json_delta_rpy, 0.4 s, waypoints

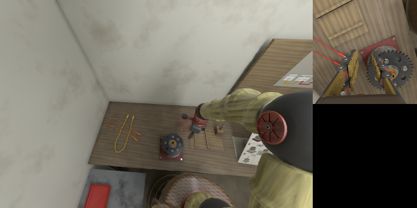R 405 113 193, -1 1 -100, -100 10 1, 32. Base. Camera 43 218 976, 53 20 -82, 35 -94 0

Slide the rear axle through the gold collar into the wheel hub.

{"arm": {"position": {"x": 91.8, "y": -114.1, "z": 8.5}, "rotation": {"roll": -0.6, "pitch": -0.5, "yaw": -4.6}}}
